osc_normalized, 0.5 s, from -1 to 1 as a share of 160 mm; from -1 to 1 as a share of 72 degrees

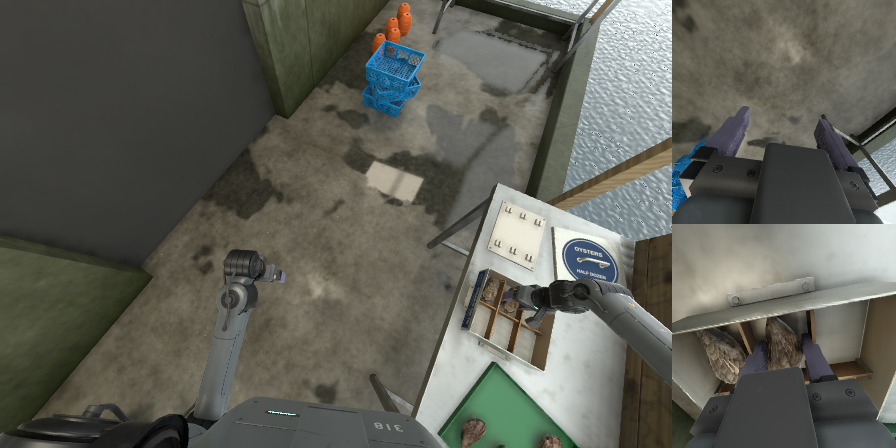R 316 -617 24, 0 0 -100, -40 -91 0, 50. L 304 246 109, 0 0 -100, 0 -100 0, 94. Base. Camera 216 6 870, 37 4 -93, 10 -100 0

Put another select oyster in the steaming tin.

[-0.027, 0.006, 0.320, 0.000, 0.000, 0.000, -0.05, 0.000, 0.000, 0.000, 0.000, 0.000, 0.000, -1.00, 0.000, 0.000, 0.000]
